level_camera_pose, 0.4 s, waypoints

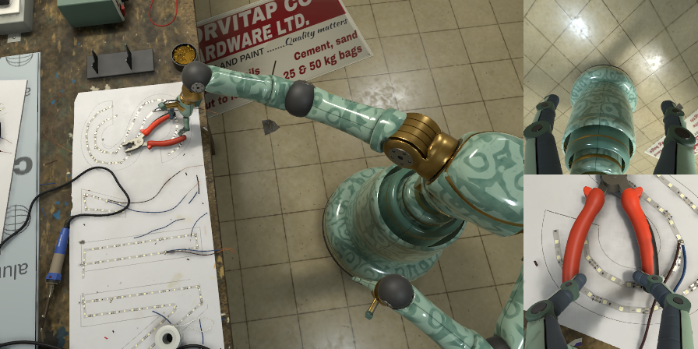R -213 898 412, -43 87 -26, -51 0 86, 39, tips 0 -27 96, 0 24 97. L 271 985 8, 0 100 0, -80 0 60, 83, tips 0 50 96, 0 -49 97. Camera 1676, 0 95 30, 100 0 0
R447725353457587474449500586039t500500500i500500500 L568746252500600500420500560083t500500500i500500500

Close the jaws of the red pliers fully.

R444718351455586475451500587083t500478500i500526500
